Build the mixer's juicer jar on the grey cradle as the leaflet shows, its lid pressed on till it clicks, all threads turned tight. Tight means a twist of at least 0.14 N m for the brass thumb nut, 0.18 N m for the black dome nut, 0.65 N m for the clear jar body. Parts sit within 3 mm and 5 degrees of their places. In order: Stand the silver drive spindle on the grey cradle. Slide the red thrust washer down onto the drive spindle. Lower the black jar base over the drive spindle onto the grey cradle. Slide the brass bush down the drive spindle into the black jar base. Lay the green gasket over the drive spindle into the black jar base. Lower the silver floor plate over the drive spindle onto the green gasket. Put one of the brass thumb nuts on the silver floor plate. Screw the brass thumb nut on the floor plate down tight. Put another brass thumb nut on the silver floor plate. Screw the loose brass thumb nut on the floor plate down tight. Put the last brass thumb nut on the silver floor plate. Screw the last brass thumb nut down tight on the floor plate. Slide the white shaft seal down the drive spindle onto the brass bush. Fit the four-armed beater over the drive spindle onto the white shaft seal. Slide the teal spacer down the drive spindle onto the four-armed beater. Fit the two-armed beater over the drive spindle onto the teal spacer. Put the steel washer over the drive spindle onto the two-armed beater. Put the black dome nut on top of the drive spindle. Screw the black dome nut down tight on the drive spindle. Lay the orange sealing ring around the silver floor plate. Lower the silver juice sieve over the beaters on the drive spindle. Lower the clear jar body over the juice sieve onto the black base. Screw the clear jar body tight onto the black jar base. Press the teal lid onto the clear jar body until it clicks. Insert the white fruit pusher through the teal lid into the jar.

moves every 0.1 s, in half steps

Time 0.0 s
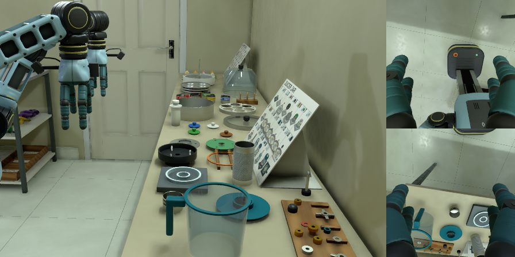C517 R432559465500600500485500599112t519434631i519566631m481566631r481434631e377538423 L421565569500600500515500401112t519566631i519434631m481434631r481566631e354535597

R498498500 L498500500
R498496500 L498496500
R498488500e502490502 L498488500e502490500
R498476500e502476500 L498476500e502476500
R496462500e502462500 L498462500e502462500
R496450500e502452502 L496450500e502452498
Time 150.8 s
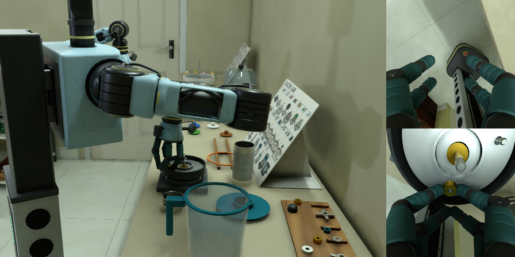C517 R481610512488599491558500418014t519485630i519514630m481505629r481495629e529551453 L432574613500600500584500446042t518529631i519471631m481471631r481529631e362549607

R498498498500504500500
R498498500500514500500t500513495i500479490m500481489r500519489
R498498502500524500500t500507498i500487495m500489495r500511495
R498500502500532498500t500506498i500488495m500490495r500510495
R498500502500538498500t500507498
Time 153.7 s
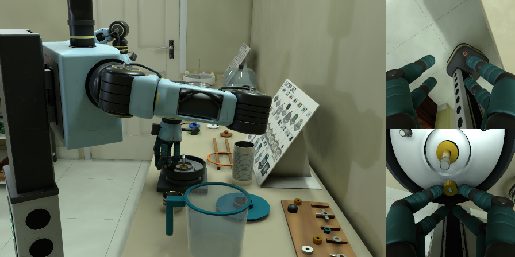C517 R480610513486599495534500406020t518482630i519519630m481511630r481489630e529552452 L432574613500600500584500446042t518529631i519471631m481471631r481529631e362549607

R499500494500470500500
hold
Rt500499500m500505500r500494500
Rt501503501i500497501m500497501r500503501
Rm500497501r500503501
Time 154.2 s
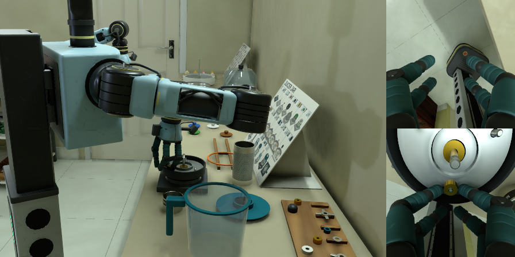C517 R480610512487599493546500411020t518482630i519518630m481512630r481487630e529551453 L432574613500600500584500446042t518529631i519471631m481471631r481529631e362549607

Ri500497501m500497501r500504501
Rt500498500i500501500m500495500r500505500
Rm500495500r500505500
Rt500506498i500492497m500494497r500506497
Rt500514495i500480492m500485491r500516491
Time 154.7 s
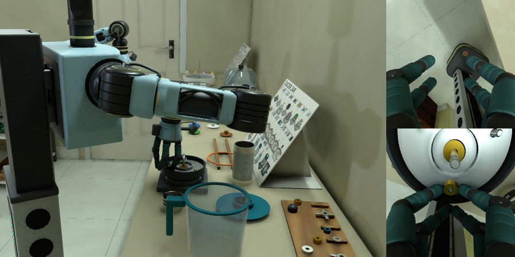C517 R480610512487599493546500411018t519483631i519517631m481507631r481493631e529551453 L432574613500600500584500446042t518529631i519471631m481471631r481529631e362549607

Rt500520492i500471486m500476484r500525484
R500500498500502500500t500520491i500470484m500474483r500526483
R500500498500510500500
R500500500500520500500
R500500502502530500500
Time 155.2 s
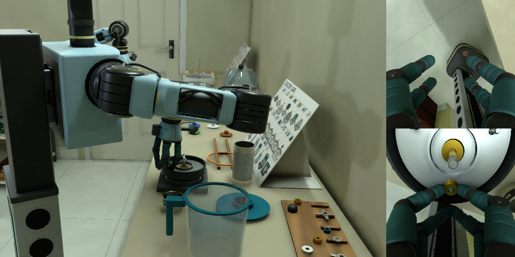C517 R480610513486599493542500409013t519486630i519515631m481505630r481495630e529552452 L432574613500600500584500446042t518529631i519471631m481471631r481529631e362549607

R499500504502536500500
R499500504500540500500
R499500504500540500500t500514494i500478490m500482490r500518490
R498500502500536500500t500508497i500487495m500490495r500510495
R498500500500528500500t501509497i500485494m500488494r500512494
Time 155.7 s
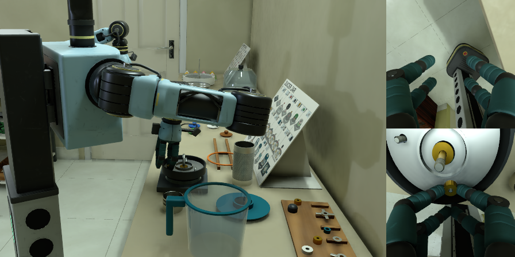C517 R480610514485599497517500401013t518486630i519515631m481505630r481495630e529552451 L432574613500600500584500446042t518529631i519471631m481471631r481529631e362549607

R498500498500518500500t501512495i500482492m500485492r500515492
Rt501514494i500479491m500482490r500518490
Rt501516493i500477489m500480488r500520488
Rt501518492i500474487m500477486r500523486
Rt501520491i500472485m500475484r500525484
hold
Rt500510496i500485494m500487493r500513493
Rt500499500i500501500m500501500r500499500
Rt500498500i500502500m500502500r500498500
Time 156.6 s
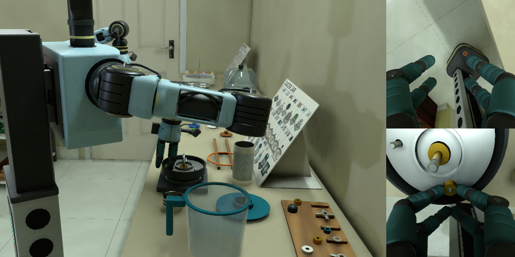C517 R480610514485599498510500400014t518485631i519515631m481506630r481494630e529553450 L432574613500600500584500446042t518529631i519471631m481471631r481529631e362549607

Rt500496500i500504500m500504500r500496500
R500500498t501495500i500506500m500510500r500490500
Rt501494500m500511500r500490500
Ri500501501m500509501r500491501
Rt501496501
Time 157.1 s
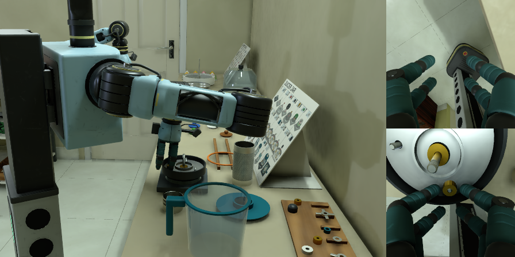C517 R480610514485599498509500400026t518478631i519520631m481517630r481483630e529553450 L432574613500600500584500446042t518529631i519471631m481471631r481529631e362549607

Rt500501501m500503501
Rt500503500i500495499m500496499r500504499
Rt500509497i500489496m500489496r500511496
Rt500510497i500486495m500487495r500513495
Rt500500501i500504500m500505501r500495501
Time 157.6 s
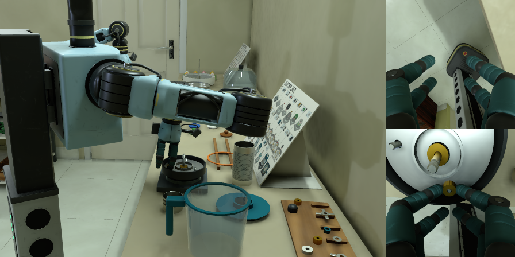C517 R480610514485599498509500400015t519483630i519514630m481509628r481491628e529553450 L432574613500600500584500446042t518529631i519471631m481471631r481529631e362549607

Ri500507502
R498498498500496500500t500497501i500508502
R499500496500480500500t500497501i500504501
R499500494500460500500i500501500
R500500492500444500500e501488515
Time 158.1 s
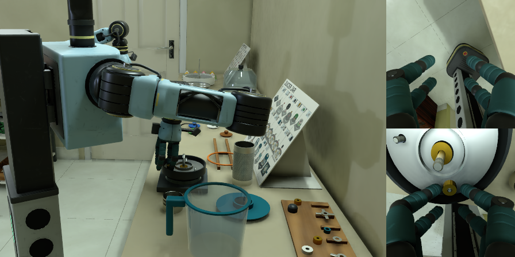C517 R480610514485599496522500402025t519480631i519521631m481519631r481481631e529552451 L432574613500600500584500446042t518529631i519471631m481471631r481529631e362549607

R500500492500440500500t500505500i500495500m500496500r500504500
R500500492500454500500i500495500
Rt500506500i500495500m500496500r500505500
R501500496i500495500m500496500r500505500
Rt500500499i500499499m500496500r500504500
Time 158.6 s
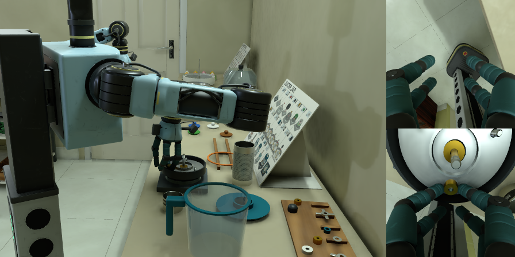C517 R480610513487599493545500411017t519484632i519517632m481514631r481486631e529551453 L432574613500600500584500446042t518529631i519471631m481471631r481529631e362549607

Ri500500499m500496500r500505500
Rm500496500r500505500
Rm500496500
Rm500496500r500505500
Rt500499500m500496500r500505500
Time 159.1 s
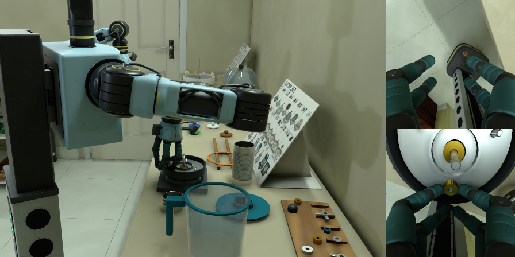C517 R480610513487599493545500411018t519483631i519518631m481509631r481492631e529551453 L432574613500600500584500446042t518529631i519471631m481471631r481529631e362549607

Rm500496500
Rm500498500r500501500
Rt500508498i500489496m500490495r500510495
R498500498t500515494i500477490m500479488r500521487
R498500498502502500500t500520491i500471485m500473482r500528481
R498500500502510500500
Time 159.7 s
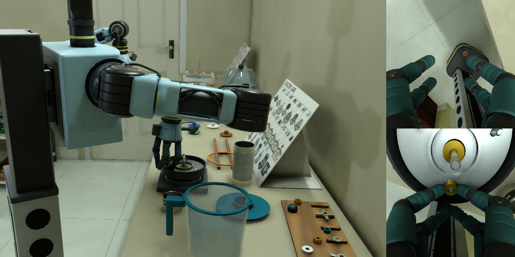C517 R480610513487599493544500410013t519486630i519515630m481506630r481496630e529551453 L432574613500600500584500446042t518529631i519471631m481471631r481529631e362549607

R500500500500522500500i500472485m500474483
R500500502500530500500
R499500504500536500500
R499498504500540500500
R497498503500540500500
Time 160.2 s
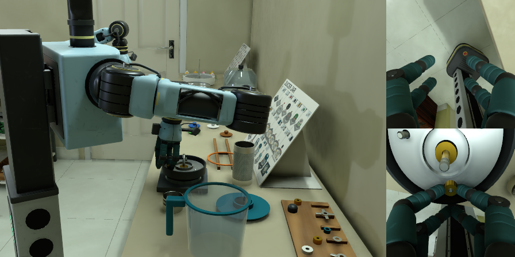C517 R480610514485599496526500403012t519486630i519515630m481506630r481496630e529552452 L432574613500600500584500446042t518529631i519471631m481471631r481529631e362549607

R498498502500534500500
R498500500500528498500
hold
hold
hold
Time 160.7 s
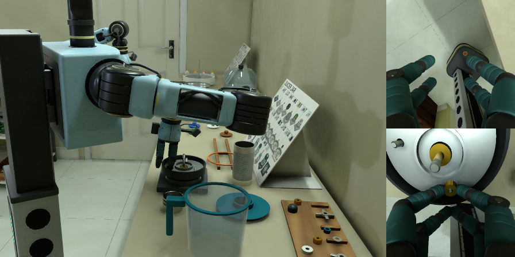C517 R480610515486599498509500400012t518486630i519514630m481506630r481496630e529552451 L432574613500600500584500446042t518529631i519471631m481471631r481529631e362549607

hold
R501498496
hold
Rt500509497i500486494m500486493r500514493
Rt501500500i500499500m500501500r500501500
Rt500498500i500502500m500502500r500498500
Rt500496500i500504500m500504500r500496500
Ri500504500m500503500r500496500
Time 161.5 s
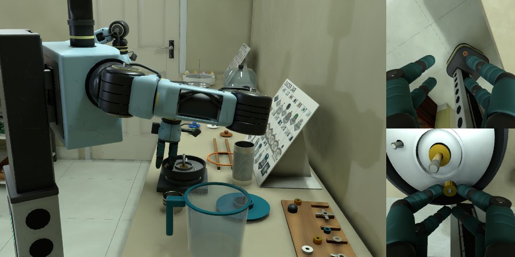C517 R480610514486599498508500400019t518482630i519517630m481509630r481493631e529552451 L432574613500600500584500446042t518529631i519471631m481471631r481529631e362549607

Rt500498500r500497500
Ri500500501m500508500r500490500
Rt500501500i500500501m500508500r500490500
Rt500500501m500507500
Ri500501500
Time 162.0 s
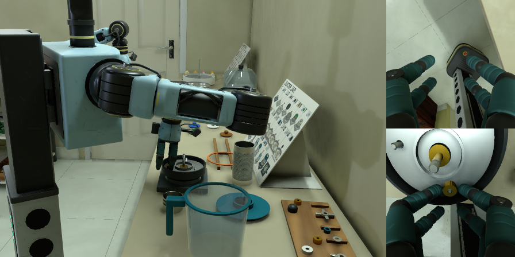C517 R480610514486599498508500400021t518481631i519519631m481518631r481482631e529552451 L432574613500600500584500446042t518529631i519471631m481471631r481529631e362549607

hold
hold
R497500497502488500500m500501500r500499500
R497500495502474500500
R497500493500462500500
R500500492500460500500
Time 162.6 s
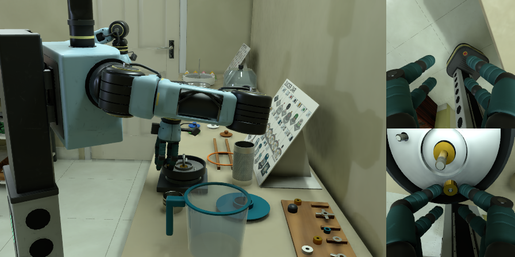C517 R480610514486599497522500402022t518481631i519519631m481519631r481481631e529552451 L432574613500600500584500446042t518529631i519471631m481471631r481529631e362549607

R499500494500470500500t501499499
hold
hold
Rt500503500i500495500m500496500r500504500
hold
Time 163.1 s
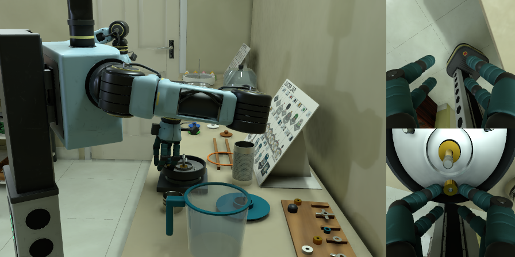C517 R480610513486599495532500405020t519482630i519518631m481518631r481482631e529552452 L432574613500600500584500446042t518529631i519471631m481471631r481529631e362549607

Rr500504500
Rt500503500i500495500m500496500r500504500
Rt500504501i500499500m500496501r500504501
Rt500499500r500504500
Ri500500499m500496500r500505500
